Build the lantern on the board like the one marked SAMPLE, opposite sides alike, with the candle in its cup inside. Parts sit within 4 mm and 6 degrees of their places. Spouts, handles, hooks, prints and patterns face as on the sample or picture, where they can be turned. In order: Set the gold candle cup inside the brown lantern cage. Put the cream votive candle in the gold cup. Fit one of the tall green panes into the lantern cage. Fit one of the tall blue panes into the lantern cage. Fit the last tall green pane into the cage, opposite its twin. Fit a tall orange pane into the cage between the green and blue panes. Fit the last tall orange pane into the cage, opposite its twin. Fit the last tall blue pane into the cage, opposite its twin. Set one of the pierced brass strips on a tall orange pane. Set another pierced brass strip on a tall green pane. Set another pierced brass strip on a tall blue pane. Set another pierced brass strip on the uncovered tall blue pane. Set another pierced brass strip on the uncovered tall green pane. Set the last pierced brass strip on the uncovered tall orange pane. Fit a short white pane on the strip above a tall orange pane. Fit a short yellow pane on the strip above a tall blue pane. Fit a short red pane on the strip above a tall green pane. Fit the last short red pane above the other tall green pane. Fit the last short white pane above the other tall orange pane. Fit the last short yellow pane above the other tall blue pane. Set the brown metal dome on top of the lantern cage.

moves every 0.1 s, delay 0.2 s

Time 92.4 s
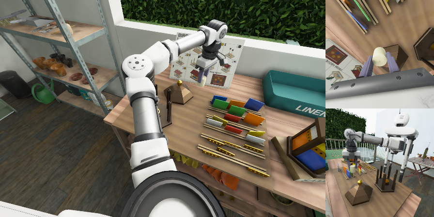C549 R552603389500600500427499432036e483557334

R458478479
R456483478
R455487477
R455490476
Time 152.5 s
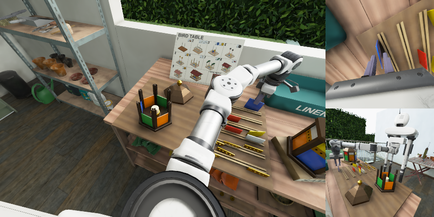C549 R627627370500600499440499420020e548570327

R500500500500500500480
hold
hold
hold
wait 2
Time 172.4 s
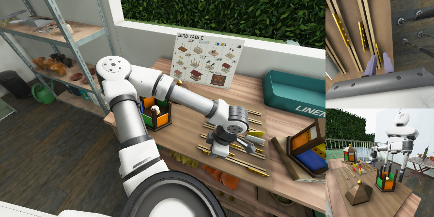C549 R552636305500600500466500406020e467555328

hold
hold
R500500500500500500480
hold
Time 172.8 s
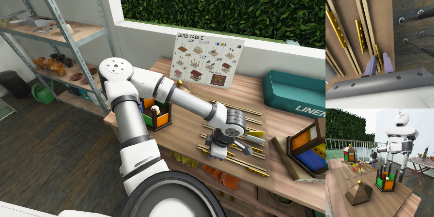C549 R552638305500600500466500406020e468557329

hold
hold
hold
hold
R500499500
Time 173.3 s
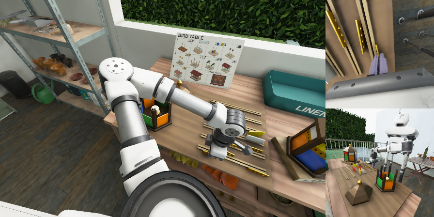C549 R552638305500600500466500406002e468557329

R500492500
R500482500
R499469502500501500500
R496459505500502500500
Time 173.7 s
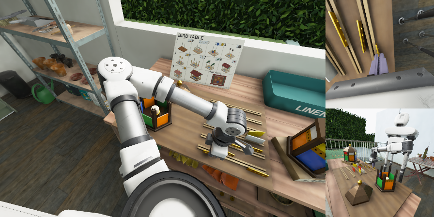C549 R552636305500600500466500406002e468556328

R491454511499502500500
R486453518499502500500
R481457525500502500500
R477463531500503500500
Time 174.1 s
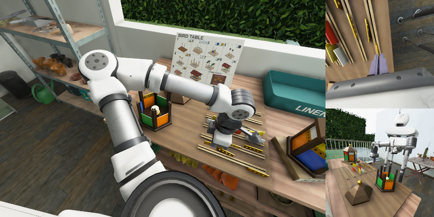C549 R548616309500600500463500407002e459548321

R474470536500503501500
R472475538500502501500
R470480540500502500500
R469484541500503500500
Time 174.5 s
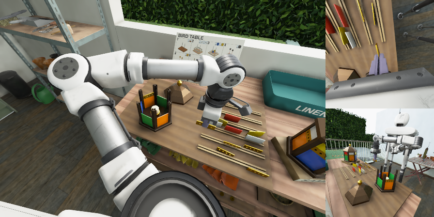C549 R538602324500600500460500409002e448548313

R468488542
R468491542501502501500
R467494543501503501500
R467496543
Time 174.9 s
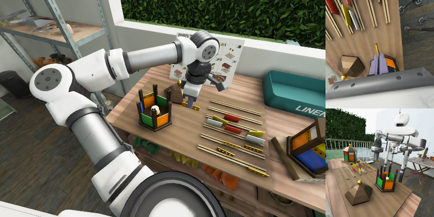C549 R526597339500600499457499410002e443550309

R467497543500502500500
R468498542500503500500
R468500542501503501500
R470502540501502501500
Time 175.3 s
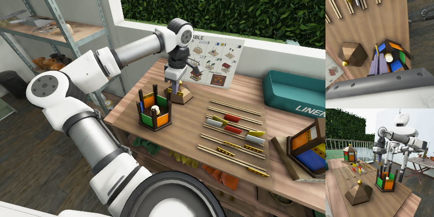C549 R511595360500600499453499412002e439554308

R478505530501502501500
R487508518
R495506508
R498503503
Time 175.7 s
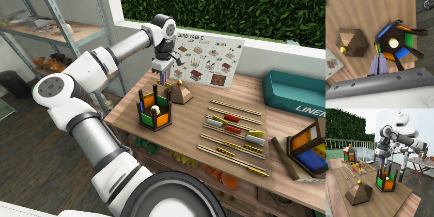C549 R501597373500600499450499413002e440557309

R500501501
hold
hold
hold
hold
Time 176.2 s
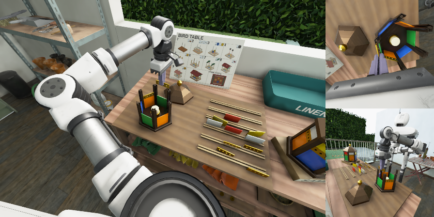C549 R501598374499600500450499413002e440557310

R499504500
R499508501
R499510501500500499500
R500510500
R499515500
R500522500
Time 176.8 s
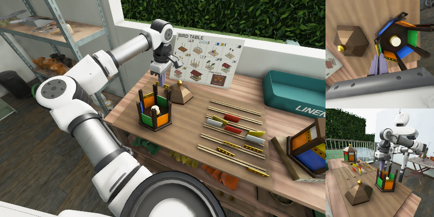C549 R500600374500600499450500413002e440559309

R500529500
R500530500
R500524500
R500515500500500500518
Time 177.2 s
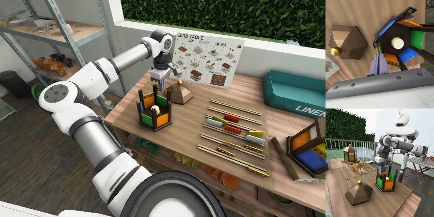C549 R500611374500600500450500413002e438565309

R500507500
R500502500
hold
hold
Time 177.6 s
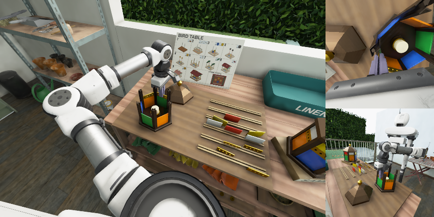C549 R500617374500600499450500413008e438567309

hold
R500491500
R500481500
R501467499
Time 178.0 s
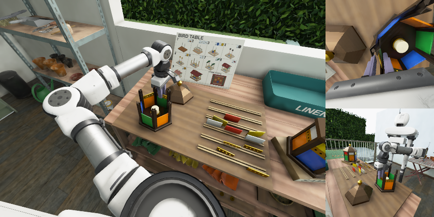C549 R500616374500600499450500413020e438566309

R504458497
R515461486
R527472474
R536485465
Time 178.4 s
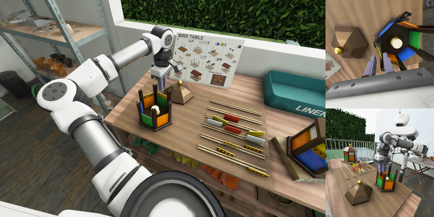C549 R503600372500600500450500413020e440558309

R540495462
R541500461
R541502461
R540503461
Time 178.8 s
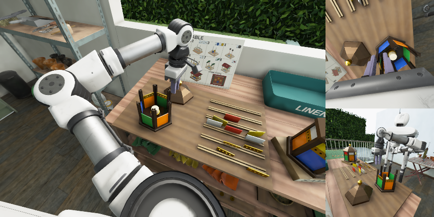C549 R517596358500600500450500413020e441554310

R540504461
R540505461499501499500
R541506462
R540509462
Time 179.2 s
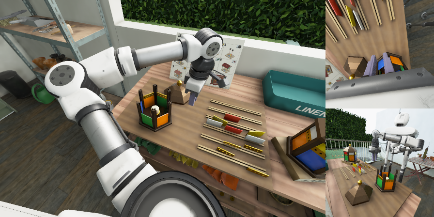C549 R534598341499600500450500413020e447551314

R539512462500500500500
R539516463
R538520464
R535526466
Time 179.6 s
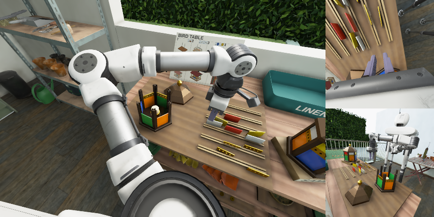C549 R553603323499600500449500414020e462547323

R531532469
R525540476
R518544482500501500500
R510538490
